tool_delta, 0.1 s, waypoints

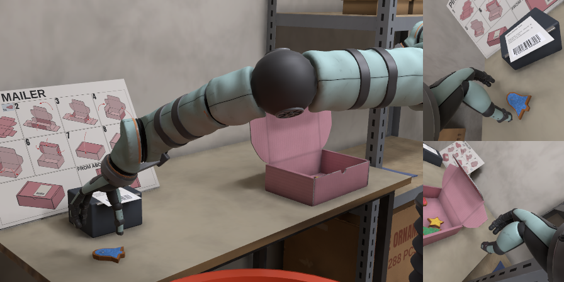R 438 241 1514, -22 98 0, -90 -20 39, 29, tips 13 18 104, 18 60 105, 3 60 105. L -201 406 957, 0 100 0, 91 1 -41, 72, tips 12 3 104, 18 -82 105, 4 -81 105. Base. Camera 471, 0 25 97, 100 -1 0

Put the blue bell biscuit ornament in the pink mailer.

R500500500500500498501t500500500i500499500m500500500 L500500503499499501502t500502500i500499500m500498500 B500500500
